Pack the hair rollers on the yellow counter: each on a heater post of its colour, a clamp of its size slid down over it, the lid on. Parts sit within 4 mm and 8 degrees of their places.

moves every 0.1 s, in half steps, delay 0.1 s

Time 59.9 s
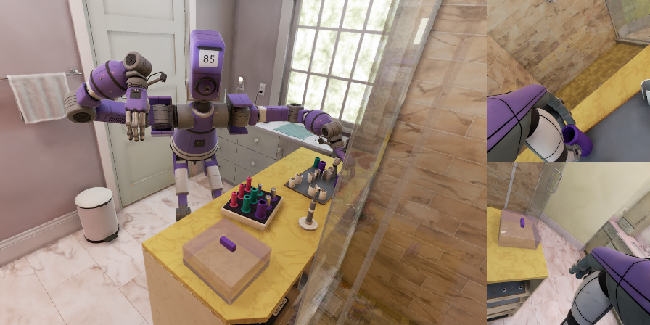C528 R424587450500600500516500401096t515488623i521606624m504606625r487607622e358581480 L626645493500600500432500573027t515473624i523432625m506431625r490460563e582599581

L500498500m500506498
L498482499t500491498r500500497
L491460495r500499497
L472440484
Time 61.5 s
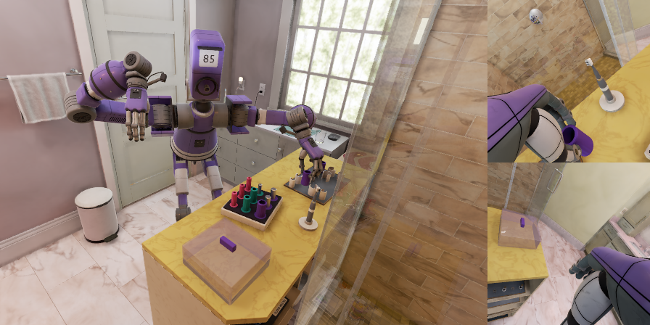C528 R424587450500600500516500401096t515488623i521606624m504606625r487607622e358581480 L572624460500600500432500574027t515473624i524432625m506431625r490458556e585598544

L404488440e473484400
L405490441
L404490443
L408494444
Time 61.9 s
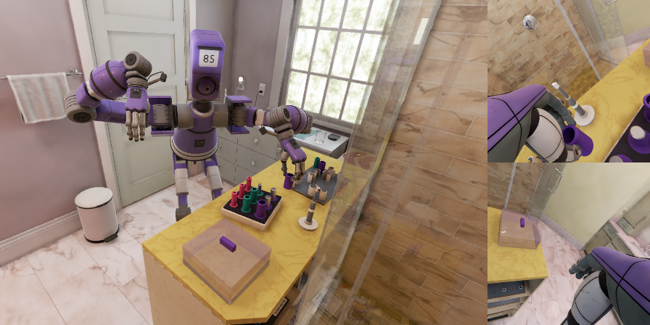C528 R424587450500600500516500401096t515488623i521606624m504606625r487607622e358581480 L551621448500600500432500574027t515473624i524432625m506431625r490458556e578596524

L417496449
L436504460e465490446
L459508474e476494466
L479506487
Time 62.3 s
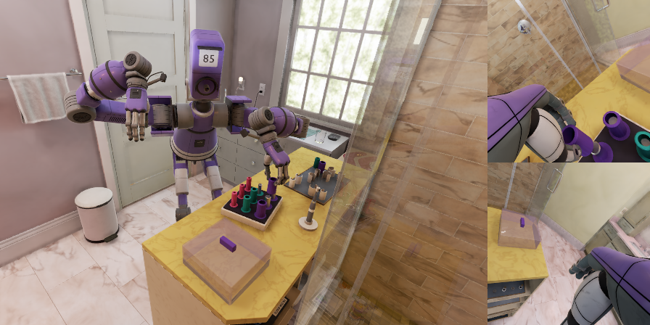C528 R424587450500600500516500401096t515488623i521606624m504606625r487607622e358580480 L538622439500600500432500574026t515473624i524432625m506431625r490458556e570594511

hold
hold
L502500501
hold
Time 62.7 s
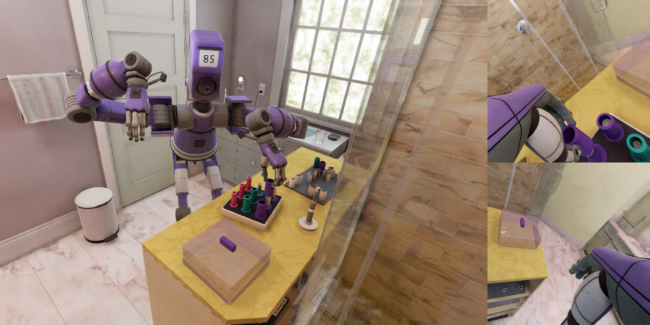C528 R424587450500600500516500401096t515488623i521606624m504606625r487607622e358581480 L537622439500600500432500574026t515473624i524432625m506431625r490458556e570595510

hold
L502508501
L502516504
L502522504
L502524501
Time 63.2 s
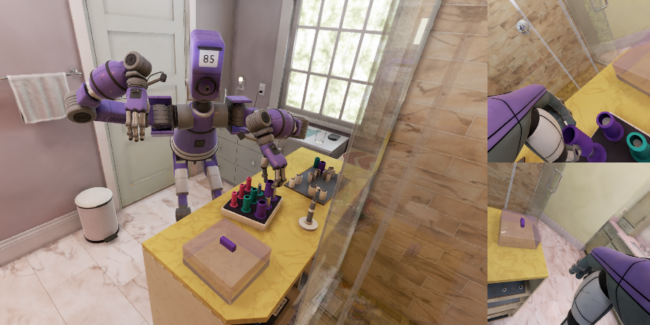C528 R424587450500600500516500401096t515488623i521606624m504606625r487607622e358581480 L537624439500600500432500574026t515473624i524432625m506431625r490458556e570596511

L500526500
L500530500
L500534500
L500536500t500493499i499503500m500504499r500499500
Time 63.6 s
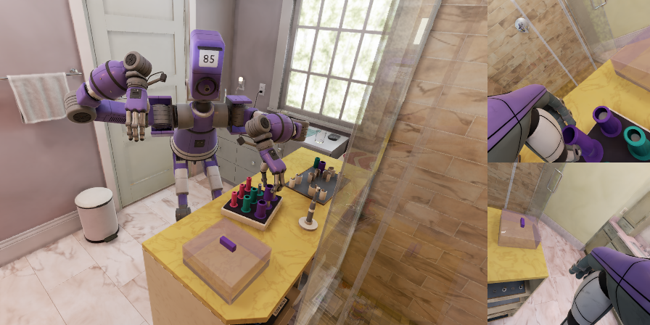C528 R424587450500600500516500401096t515488623i521606624m504606625r487607622e358581480 L537630439500600500432500574026t515473624i524432625m506431625r490458556e571599512

L500534500t500498500i500501500m500501500
L500528500t500501500i500499500m500499500r500501500
L500516500t500501500i500499500m500499500r500501500
Lt500502500i500498500m500498500
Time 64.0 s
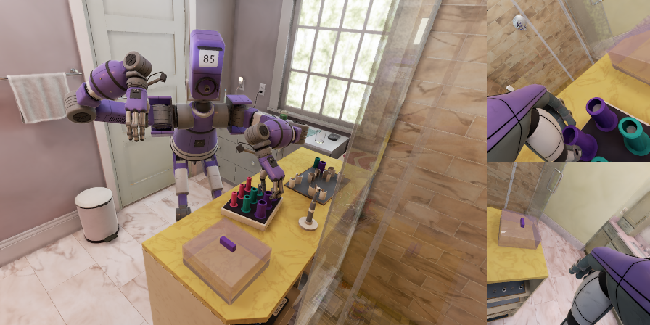C528 R424587450500600500516500401096t515488623i521606624m504606625r487607622e358581480 L537637439500600500432500574029t515475624i524431625m506430625r490458556e571602512

Lt500502500i500497500m500497500
Lt500506500i500494500m500495500r500500502
Li500496500r500501505
Lr500501505
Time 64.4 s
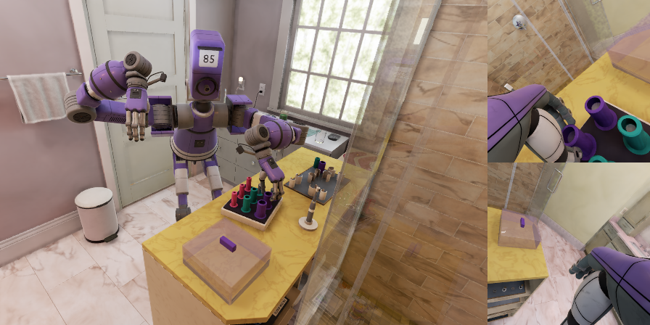C528 R424587450500600500516500401096t515488623i521606624m504606625r487607622e358581480 L537637439500600500432500574037t515479624i524427625m506426625r490458557e571602512

L500498500t500502500i500499500r500501506
L500484500r500501505
L500462500e498476499
L506438508r500500502e502464504
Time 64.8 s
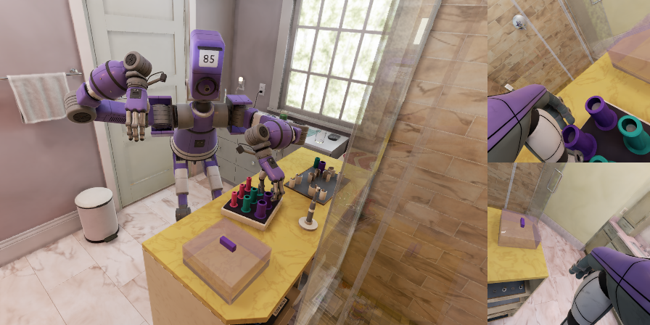C528 R424587450500600500516500401096t515488623i521606624m504606625r487607622e358581480 L537635439500600500432500574042t515481624i524425625m506425625r490460565e571600512

L520422520
L541440544500496500500
L560466565500494500500
L569496579
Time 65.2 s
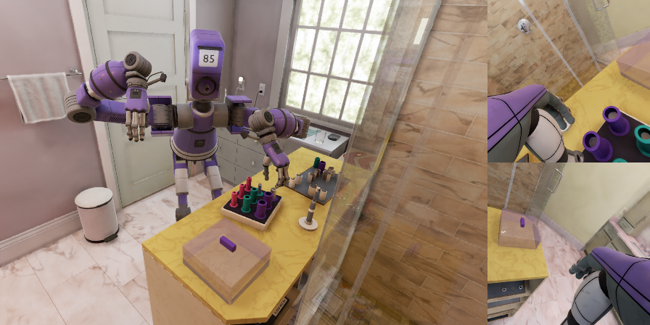C528 R424587450500600500516500401096t515488623i521606624m504606625r487607622e358581480 L543622446500600500431500573042t515481624i524425625m506425625r490460566e576596520

L572508582502496501500
L572514582502494501500e537508604
L572514582501492498500e532506610
L574514583501494498500e520502611
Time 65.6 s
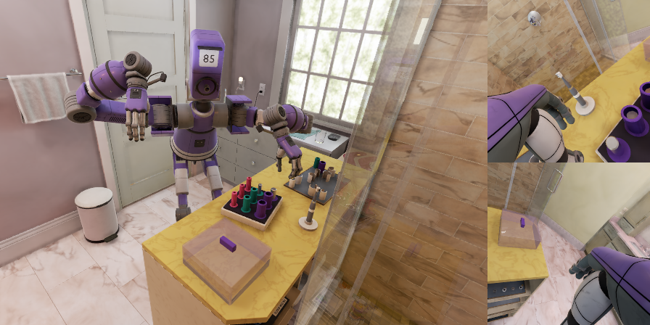C528 R424587450500600500516500401096t515488623i521606624m504606625r487607622e358581480 L558623462500600500429500570042t515481624i524425625m506425625r490460566e584597541

L574514583500494500500
L574514583502494501500
L572514582502494501500
L572512579500494500500
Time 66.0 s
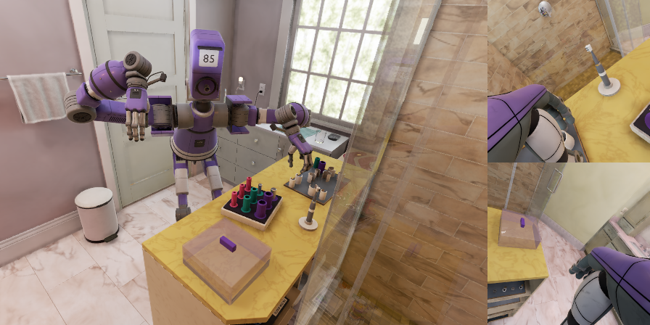C528 R424587450500600500516500401096t515488623i521606624m504606625r487607622e358581480 L573626480500600500426500567042t515481624i524425625m506425625r490460566e585598566

L572512582500494500500
L572512582500494500500
L571514580500494500500e465500595
L574514583501494498500e461506591
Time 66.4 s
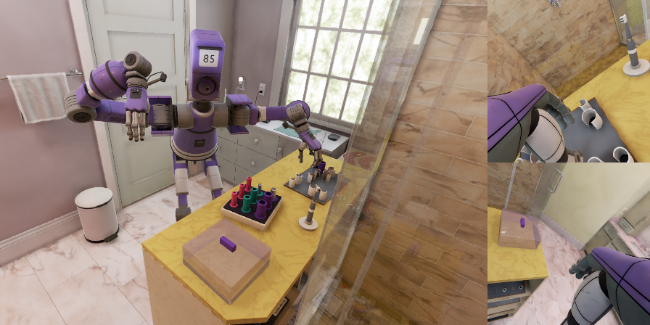C528 R424587450500600500516500401096t515488623i521606624m504606625r487607622e358581480 L588629496500600500423500564042t515481624i524425625m506425625r490460566e580598588

L574514583500494500500
L572514582500494500500
L574516580500494500500
L569518576501494498500
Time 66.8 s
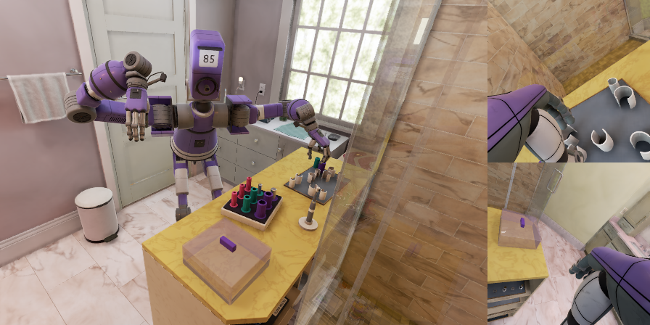C528 R424587450500600500516500401096t515488623i521606624m504606625r487607622e358581480 L601631511500600500421500561042t515481624i524425625m506425625r490460566e573599600

L560522568e470508538
L545524552500496500500e478506526
L529524533e484502518
L514516515e493500508
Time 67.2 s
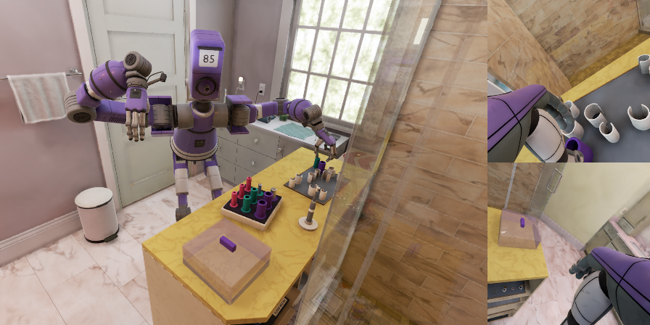C528 R424587450500600500516500401096t515488623i521606624m504606625r487607622e358581480 L615636526500600500419500558042t515481624i524425625m506425625r490460566e566599610

hold
L501500498
hold
L500500500
hold
